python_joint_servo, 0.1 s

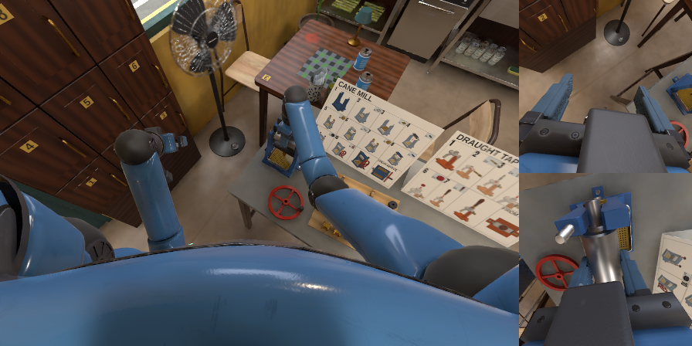R joints -16 32 66 0 -98 -44, 601 -71 961, -1 0 -100, 87 -50 0, 43. L joints 15 -5 142 0 -102 0, 446 313 1124, 55 15 -82, 26 -97 0, 94. Torso joints 804. Base. Camera 93 4 1708, 43 3 -90, 7 -100 0
right.servo_j([-0.272, 0.552, 1.156, 0.000, -1.713, -0.777])
right.gripper.move(0.043)
left.servo_j([0.261, -0.089, 2.472, -0.002, -1.773, 0.001])
left.gripper.move(0.094)
torso.move(0.804)
base.move(0.000, 0.000, 0.000)

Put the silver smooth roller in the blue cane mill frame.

right.servo_j([-0.273, 0.542, 1.140, -0.002, -1.678, -0.776])
right.gripper.move(0.056)
left.servo_j([0.264, -0.094, 2.476, 0.000, -1.772, -0.001])
